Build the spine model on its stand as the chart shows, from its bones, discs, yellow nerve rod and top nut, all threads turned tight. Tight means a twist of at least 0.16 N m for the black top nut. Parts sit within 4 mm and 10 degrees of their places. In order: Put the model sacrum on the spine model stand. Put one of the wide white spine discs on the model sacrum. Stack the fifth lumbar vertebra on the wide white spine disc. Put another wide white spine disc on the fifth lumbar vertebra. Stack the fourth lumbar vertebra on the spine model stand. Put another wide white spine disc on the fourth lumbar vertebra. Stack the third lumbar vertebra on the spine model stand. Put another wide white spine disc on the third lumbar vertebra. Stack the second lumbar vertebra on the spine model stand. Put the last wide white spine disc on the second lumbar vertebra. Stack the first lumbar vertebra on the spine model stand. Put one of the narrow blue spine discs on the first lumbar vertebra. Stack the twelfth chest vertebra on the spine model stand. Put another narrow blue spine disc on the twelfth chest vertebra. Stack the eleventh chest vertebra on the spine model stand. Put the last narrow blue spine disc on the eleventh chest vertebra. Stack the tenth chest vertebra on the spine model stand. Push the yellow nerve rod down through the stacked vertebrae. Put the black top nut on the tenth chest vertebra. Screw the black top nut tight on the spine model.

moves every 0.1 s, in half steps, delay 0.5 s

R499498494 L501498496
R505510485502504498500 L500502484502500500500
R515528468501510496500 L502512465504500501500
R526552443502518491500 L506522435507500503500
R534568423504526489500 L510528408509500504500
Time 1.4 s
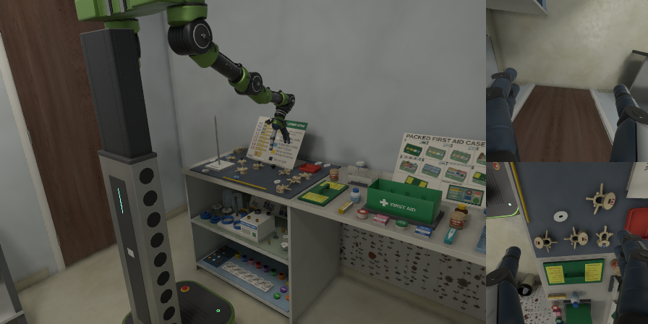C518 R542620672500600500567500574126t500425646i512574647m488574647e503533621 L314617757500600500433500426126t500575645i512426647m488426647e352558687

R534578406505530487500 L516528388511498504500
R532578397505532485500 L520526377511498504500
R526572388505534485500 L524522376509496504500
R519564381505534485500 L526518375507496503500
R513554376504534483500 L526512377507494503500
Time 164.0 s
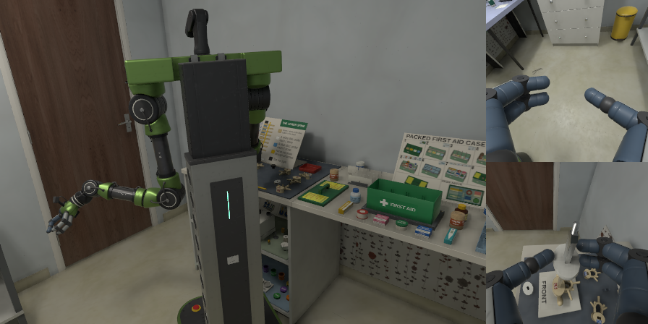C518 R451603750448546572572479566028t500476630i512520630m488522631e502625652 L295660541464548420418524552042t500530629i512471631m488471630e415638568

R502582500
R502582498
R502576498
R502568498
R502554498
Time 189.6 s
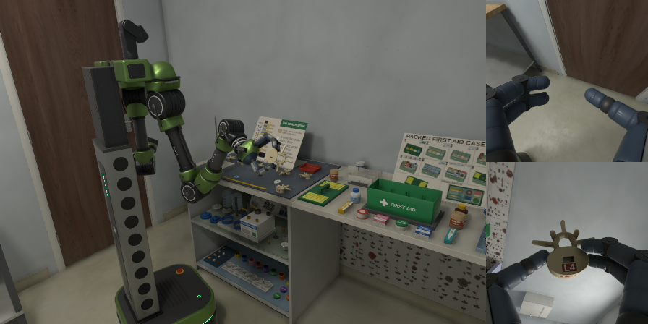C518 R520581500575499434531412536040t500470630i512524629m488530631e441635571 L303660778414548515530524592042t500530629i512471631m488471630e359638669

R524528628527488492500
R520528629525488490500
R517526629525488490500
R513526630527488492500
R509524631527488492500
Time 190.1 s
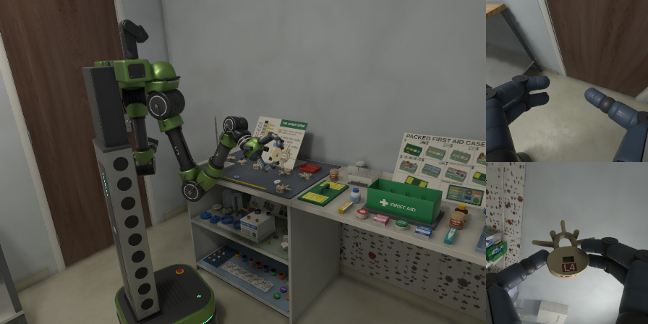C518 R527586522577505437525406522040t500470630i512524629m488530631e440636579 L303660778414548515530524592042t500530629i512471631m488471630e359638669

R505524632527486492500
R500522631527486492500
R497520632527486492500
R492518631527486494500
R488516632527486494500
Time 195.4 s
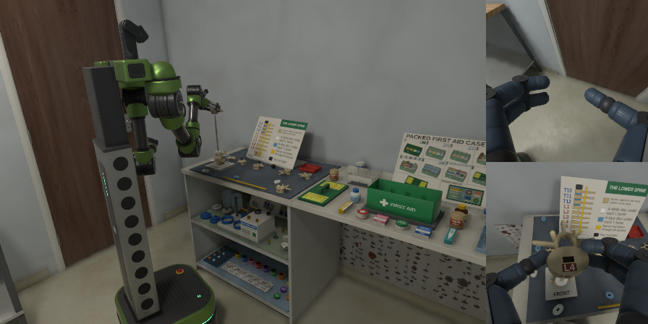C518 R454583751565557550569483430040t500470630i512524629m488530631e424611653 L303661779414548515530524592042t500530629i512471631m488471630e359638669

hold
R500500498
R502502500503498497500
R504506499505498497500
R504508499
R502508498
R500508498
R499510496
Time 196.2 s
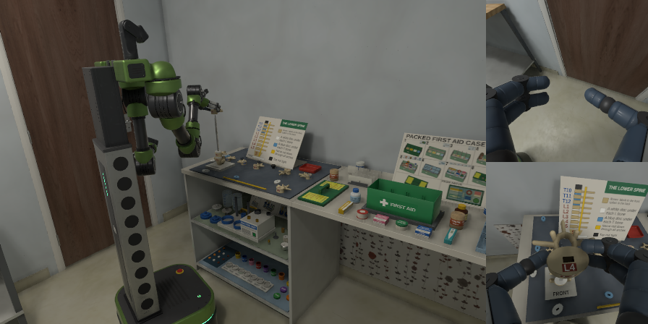C518 R454582750565557550569483430040t500470630i512524629m488530631e424612652 L303661779414548515530524592042t500530629i512471631m488471630e359638669

R499510496
R499512496
R500512498
R500512498
R499512496
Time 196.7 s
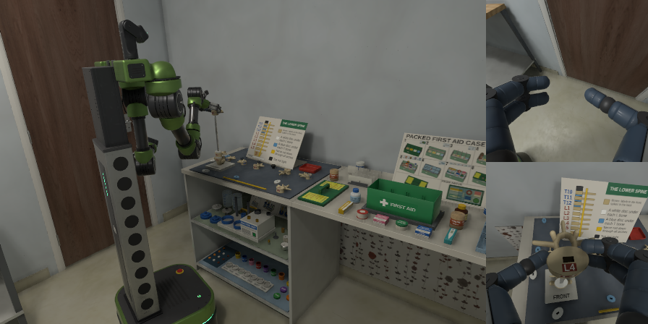C518 R455584751565555552569484430040t500470630i512524629m488530631e424613651 L303661779414548515530524592042t500530629i512471631m488471630e359638669

R499512496
R499512496
R499510496
hold
hold
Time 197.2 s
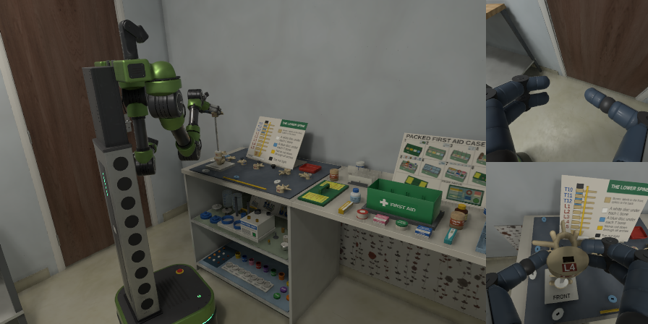C518 R455587751565555552569484430040t500470630i512524629m488530631e424615649 L303661779414548515530524592042t500530629i512471631m488471630e359638669

hold
R499500496
R499516496
R499536496
R499562496
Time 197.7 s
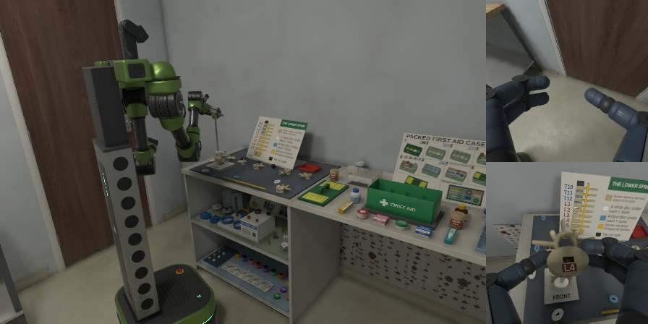C518 R455590751565555552569484430040t500470630i512524629m488530631e424616648 L303661779414548515530524592042t500530629i512471631m488471630e359638669

R499582496
R497594497
R497602497
R499604496
R499606496
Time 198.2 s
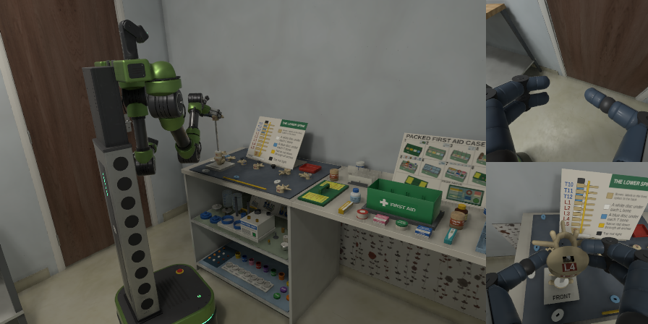C518 R455593751565555552569484430040t500470630i512524629m488530631e424617646 L303661779414548515530524592042t500530629i512471631m488471630e359638669

R499604496
R499604496
R499600496
R499592496
R499574496
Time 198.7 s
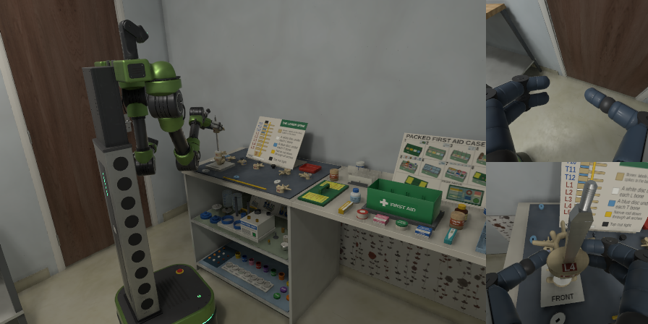C518 R455614751565555552569484430040t500470630i512524629m488530631e423624637 L303661779414548515530524592042t500530629i512471631m488471630e359638669

R499556496
R499536496
R499522496
hold
hold
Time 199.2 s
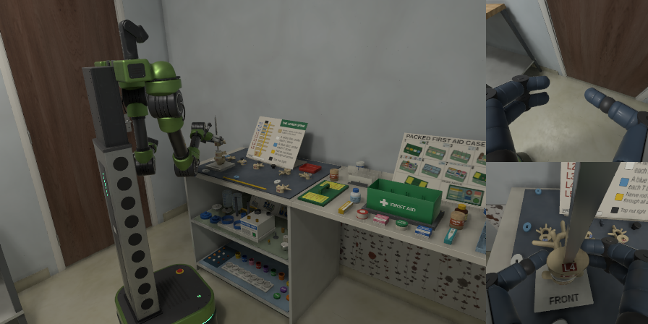C518 R455635751565555552569484430040t500470630i512524629m488530631e422629629 L303661779414548515530524592042t500530629i512471631m488471630e359638669

hold
hold
Rt500503499m500497499 L517496502498510498500t500501500i500499500
Rt500501500m500499500 L537494508498520498500
Rt500498500i500502500m500501500 L560492511495532497500
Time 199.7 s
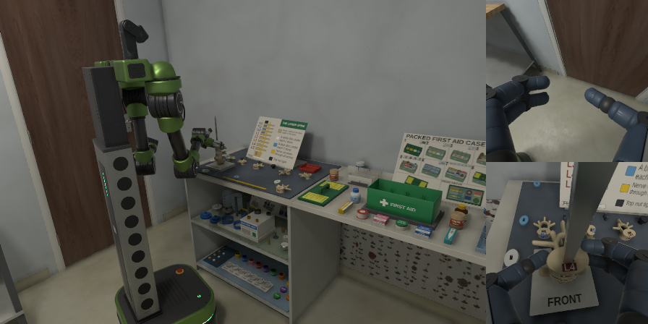C518 R455642751565555552569484430040t500470630i512524629m488530631e422630626 L303661779414548515530524592042t500530629i512471631m488471630e359638669

R497498497t500497500i500503500m500502502 L573490516493540497500
R494492493t500496501i500505500m500504504 L580488517493546495500
R487484487t500494505i500508505m500506507 L584488518491548496500
R477462470502502498500i500508506m500502503 L584488518490548494500
R471444453503504495500t500497503 L586488518491548496500
R487428433507510492500t500500501 L584488516493548495500
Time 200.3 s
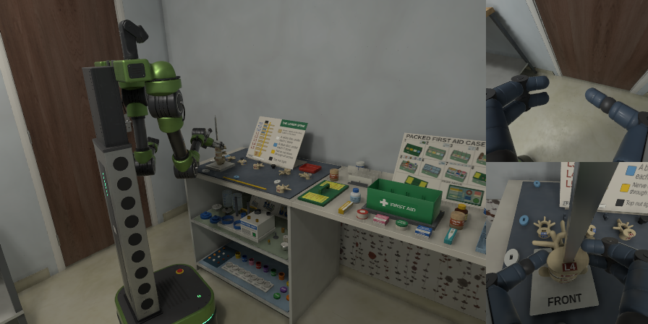C518 R455642751565555552569484430042t500469630i512525629m488532631e422630626 L310660781416549524541526588044t500531629i512470631m488471630e359638667

R512422417510518490500i500501501 L585488514493548495500
R539422409513524487500 L585488512495548495500
R555428408515528486500 L584490510495548495500
R565432408517528486500 L584490510495548495500
R569434407517528486500 L582490508495548495500
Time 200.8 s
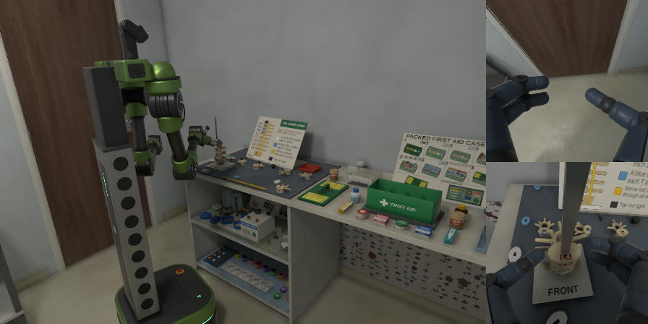C518 R451635746567554552568484429056t500463634i512535635m488536636e420631624 L328658785430554547568530567044t500531629i512470631m488471630e358637662

R571434406517528486500 L581492505497548495500
R571434406518526488500 L582492500499548494500
R574436408516524488500 L581492496499548494500
R576438409516524490500 L581494494499548494500
R581440412516522490500 L579496495501548494500
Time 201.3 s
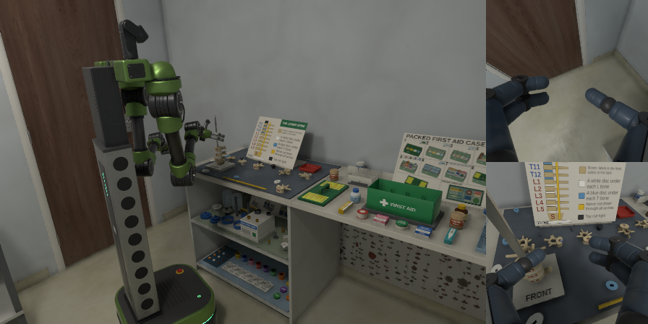C518 R461620727579543544554486417055t500463635i512535635m488536636e419635614 L346656788451558565587530539044t500531629i512470631m488471630e357637661

R583444414515520493500 L579496495501548494500
R586444415515518493500 L578498493503548493500
R588444415513518493500 L576498491503548493500
R588444415513518493500 L576500491503548493500
R588444417515518493500 L576500491503548493500
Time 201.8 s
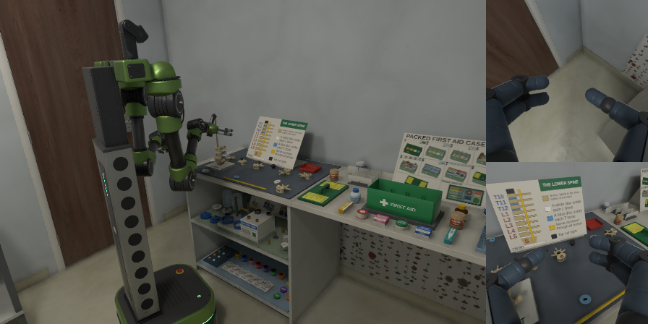C518 R476606708589531534538493408055t500463635i512535635m488536636e420637604 L364655789478561576596527506044t500531629i512470631m488471630e357637661

R588444417515518493500 L576502491503548493500
R588444417514518491500 L574500492503548493500
R588444415514518491500 L574502492503548493500
R585442413514518491500 L574500492503548493500
R585442413515520493500 L572500492503548493500
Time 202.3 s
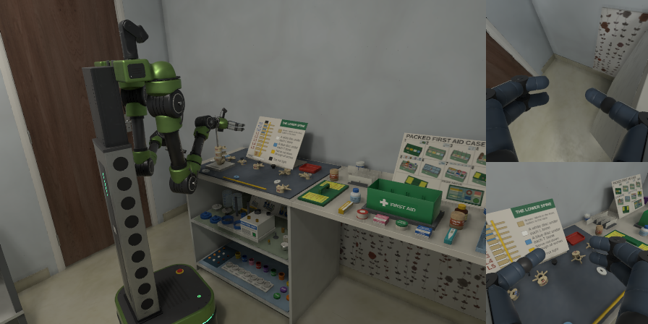C518 R493596692593525526527500404055t500463635i512535635m488536636e422638599 L379655788504560580594524477044t500531629i512470631m488470630e357637663

R583442412514520491500 L572498492503548495500
R581444412514522491500 L572498490503548495500
R580444410514522491500 L572496490503548495500
R580444410514522491500 L567496487503548493500
R578444411512520491500 L567494487503548493500
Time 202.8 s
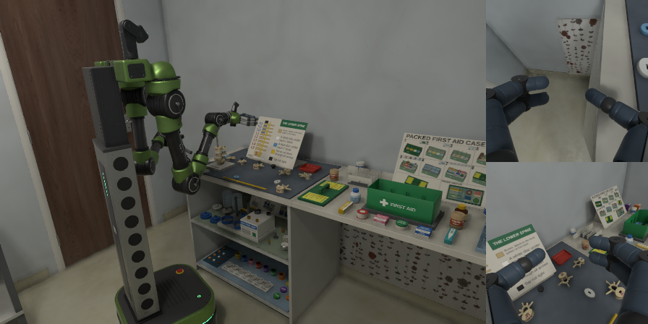C518 R513583673597517515514510401055t500463635i512535635m488536636e425638598 L398656786537557573580520444044t500531629i512470631m488470630e357638670

R570450419513518493500 L566494485505548493500
R559458432511514493500 L566494485505548493500
R537472453 L568496485503548493500
L566502485503546493500
R504494489 L563512488503540493500
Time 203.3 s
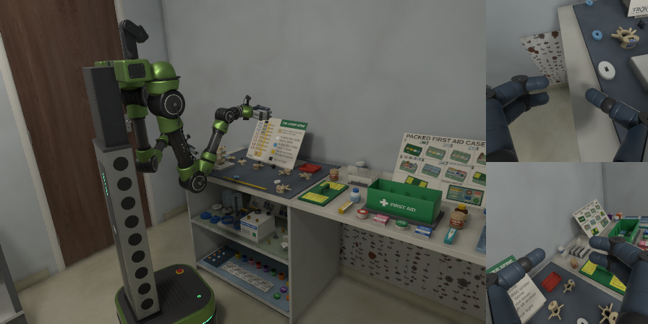C518 R531571655600510502500520402055t500463635i512535635m488536636e433636601 L413655784562554558557520420044t500531629i512470631m488470630e358639680

L555522490503532493500
L538520494501520496500
L520510496
hold
hold
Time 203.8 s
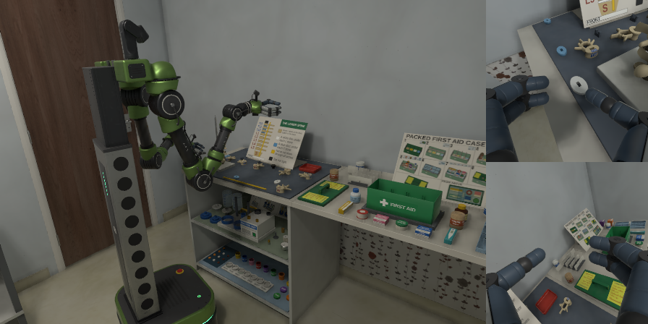C518 R540565644600506495494525403055t500463635i512535635m488536636e440635601 L427655781579550537531520407044t500531629i512470631m488470630e360638693

hold
hold
hold
hold
R500500498
hold
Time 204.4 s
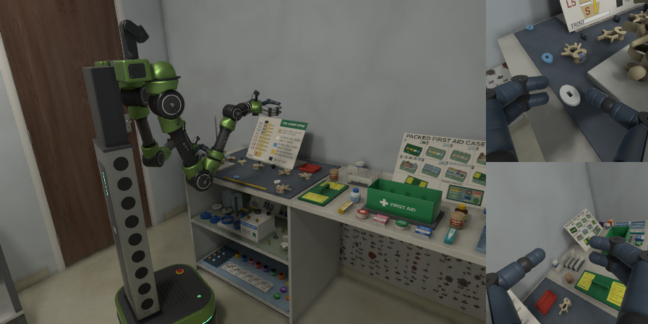C518 R540565644600506495493525403055t500463635i512535635m488536636e440635601 L434658779585547525518520404044t500531629i512470631m488470630e362637699

hold
L510516500500492500500
L521534502500486500500
L530550504500484500500
L530554506
L526548506500494500500
L522540507
L515528505
R498498498 L511520502
hold
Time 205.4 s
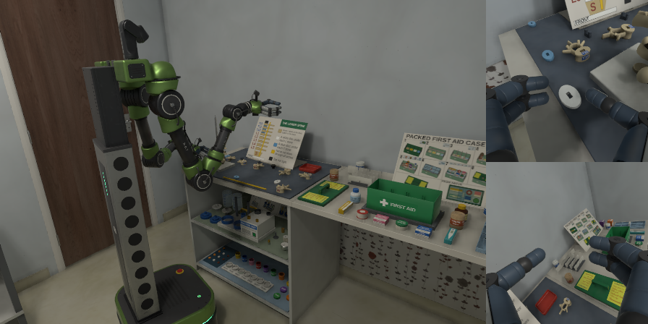C518 R540565644600506495493525403055t500463635i512535635m488536636e440635601 L437663780583547530524520405044t500531629i512470631m488470630e362637697

hold
hold
hold
Lt500497501i500504500m500504500
Lt500490501i500505500m500505500
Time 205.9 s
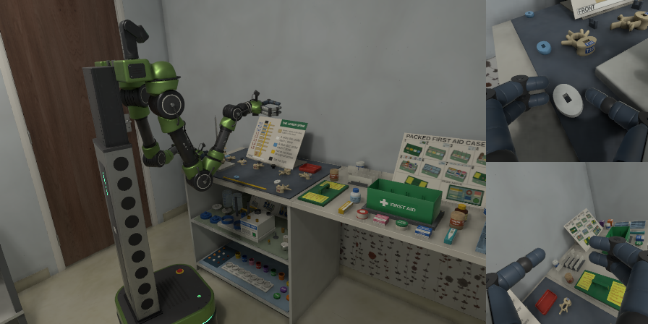C518 R540565644600506495493525403055t500463635i512535635m488536636e440635601 L442671781582547532526519405044t500531629i512470631m488470630e364637698

Li500505500
Lt500495500i500505500m500505500
Lt500501500i500505500m500500501
Lt500498499i500501500m500501500
Lt500495498i500500499m500502499
Lt500493497i500501498m500504498
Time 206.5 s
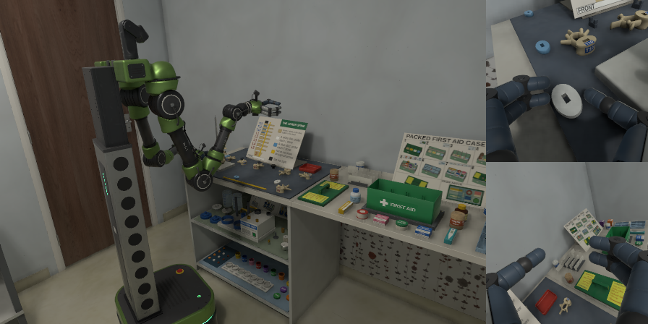C518 R540565644600506495493525403055t500463635i512535635m488536636e440635601 L442671781582547532526519405041t500530629i512472631m488472630e364637698

Lt500493497i500502498
Li500502499m500506498
hold
Lt500496499
hold
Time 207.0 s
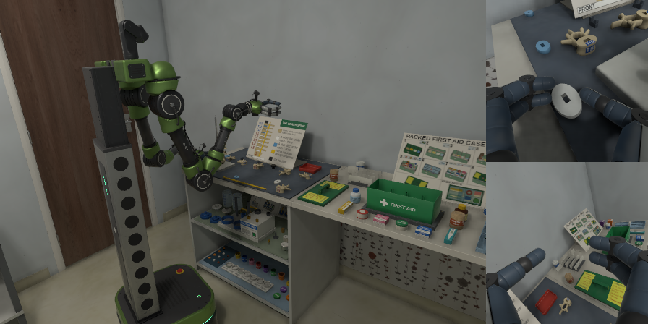C518 R540565644600506495493525403055t500463635i512535635m488536636e440635601 L442672781582547532526519405031t500524630i512478631m488474631e364637698

hold
L498492500
L498480500
L500456502500498502500t500497499m500506498
L503434505501496504500t500499500i500499501m500505498
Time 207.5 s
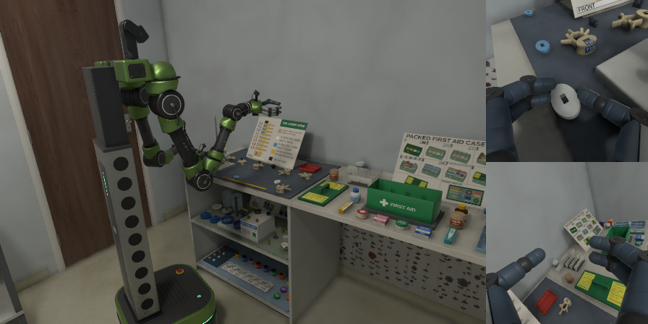C518 R540565644600506495493525403055t500463635i512535635m488536636e440635601 L442672781582547532526520405027t500521628i512479629m488473631e364637698

L509416514501488512500i500498501
L516406525500482518500t500499500m500504499
L522402534499472525500
L525404539499466525500
L527404537501460522500
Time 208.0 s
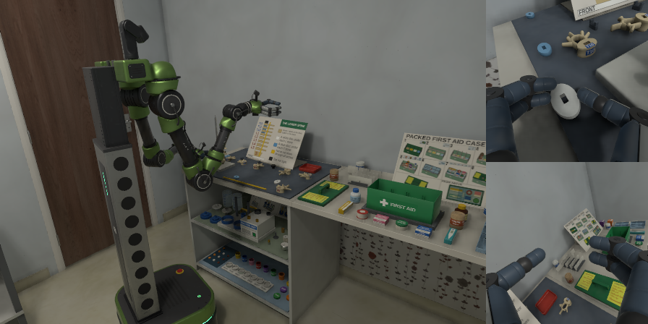C518 R540565644600506495493525403055t500463635i512535635m488536636e440635601 L442670781582547532526519405027t500521629i512480629m488473631e364637698

L526402533500458520500
L527398529502456516500
L530394524501456514500
L534392517499454513500
L539390510496454511500
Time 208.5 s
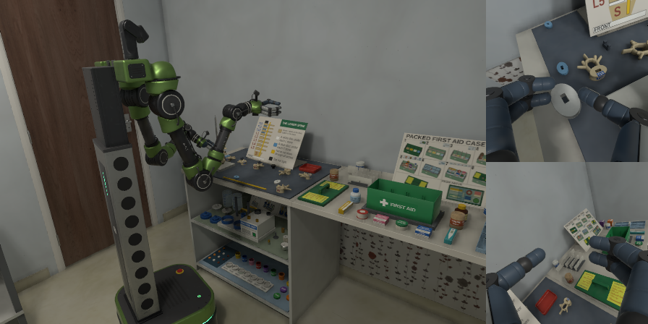C518 R540565644600506495493525403055t500463635i512535635m488536636e440635601 L445653786571556541535523409029t500522630i512478630m488473631e367636702

L540390497494454510500
L541392483493454508500
L537396463493454506500
L529402446494454501500
L517412431497454497500
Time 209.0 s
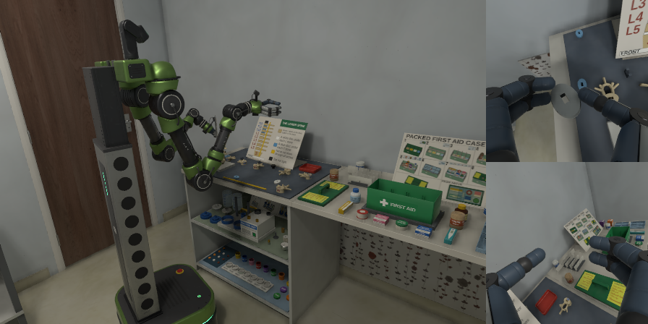C518 R540565644600506495493525403055t500463635i512535635m488536636e440635601 L451631794545565561559530425029t500522630i512478630m488473631e376632710

L507420421501454494500
L500430416504454491500
L496438417508454490500m500504498
L492444420514456491500
L489446423519456492500m500505498
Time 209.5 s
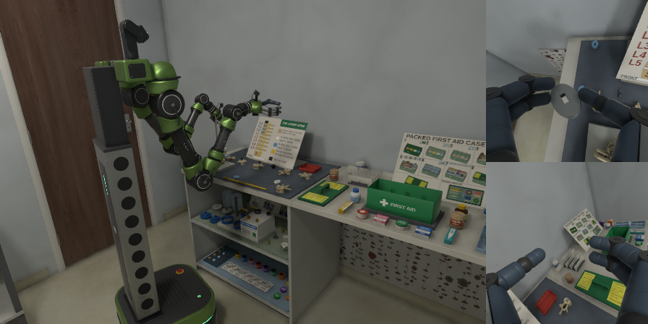C518 R540565644600506495493525403055t500463635i512535635m488536636e440635601 L458611792521570568577531444029t500522630i512478630m488473631e391624716

L487448425521458493500m500504498
L486450427523460493500
L482454428523462495500t500497499i500501500m500505499
L478460429525464494500m500504499
L477474431524466497500
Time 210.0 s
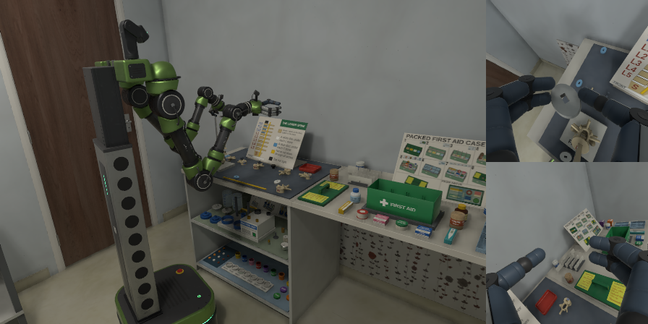C518 R540565644600506495493525403055t500463635i512535635m488536636e440635601 L458595774499567574593527477029t500522630i512478630m488474630e401623709

L478490439522472497500t500496498m500505498
L483504459516480498500i500501500m500506498
L489512478m500505498
L494510491t500499500i500499501m500504499
Li500499500
